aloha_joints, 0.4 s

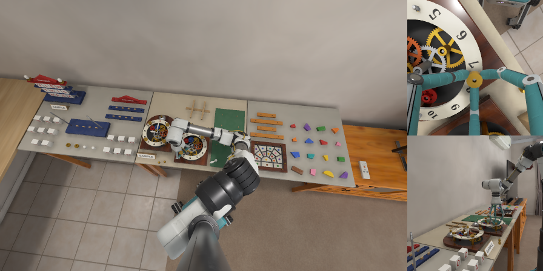R joints 21 36 -37 110 -138 102 155, 393 -141 86, 0 0 -100, 38 93 1, 19, tips 0 -17 199, 13 8 199, -15 7 199. Torso joints 508. Base. Head -39 67. Camera 21 -44 1228, 30 -24 -92, -62 -78 0
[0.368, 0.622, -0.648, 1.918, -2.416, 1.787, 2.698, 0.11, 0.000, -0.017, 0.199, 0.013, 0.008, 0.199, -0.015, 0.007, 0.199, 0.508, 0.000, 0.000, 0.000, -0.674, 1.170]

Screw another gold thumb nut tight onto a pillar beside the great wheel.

[0.157, 0.367, -0.298, 1.967, -2.710, 1.973, 3.027, 0.03, 0.000, -0.002, 0.195, -0.001, -0.003, 0.193, 0.000, -0.005, 0.193, 0.508, 0.000, 0.000, 0.000, -0.674, 1.170]
